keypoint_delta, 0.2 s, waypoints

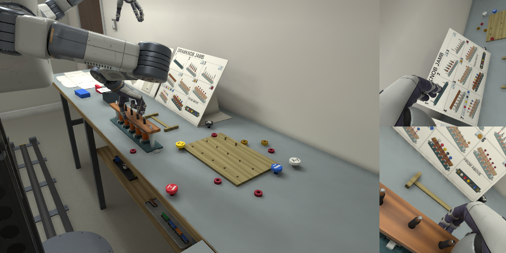R -241 425 1040, -2 100 -4, 81 4 58, 48, tips 15 16 124, 24 78 126, 6 78 126, -10 43 56, -22 42 51. L -299 76 1420, 0 100 0, -97 0 24, 96, tips 15 12 123, 21 -106 124, 4 -106 125, -13 -107 122, -28 -104 102. Base. Camera 509, 0 42 91, 100 1 0

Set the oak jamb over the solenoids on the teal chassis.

R500504499512500509487499491t502533491i499483497m500484495r500499500l501500501 L500500500 B500500500
